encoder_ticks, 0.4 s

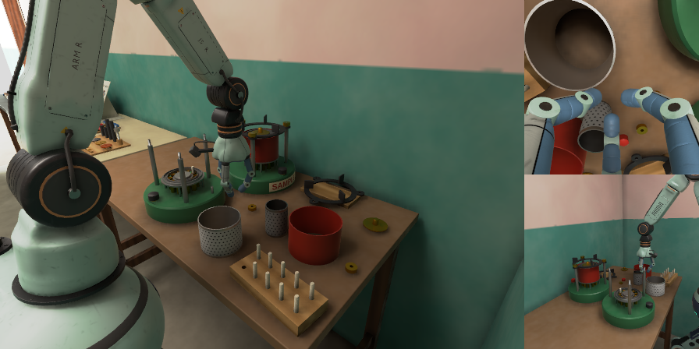R joints 14 6 129 5 35 -29, 324 -84 140, 1 0 -100, 98 20 1, 24, tips 0 -20 147, 17 10 147, -17 10 147. Torso joints 239. Base. Camera -246 -485 506, 79 44 -43, 48 -88 -2
2208,2121,3520,2099,2445,1716,24,0,-20,147,17,10,147,-17,10,147,239,0,0,2048

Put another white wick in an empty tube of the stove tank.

2397,2112,3583,2149,2407,1449,24,0,-21,146,17,10,146,-18,10,147,239,0,0,2048
